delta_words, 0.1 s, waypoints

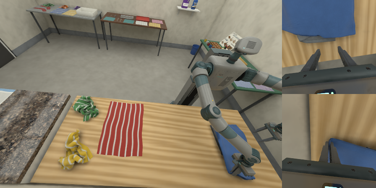R 813 922 30, 12 94 -32, 6 32 95, 6. L 1131 840 287, 0 100 0, 6 0 100, 70. Base. Camera 1752, 8 77 63, 99 -11 0

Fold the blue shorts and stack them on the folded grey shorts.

R left 1 near 1 close 1 L left 9 up 15 near 5 B500500500
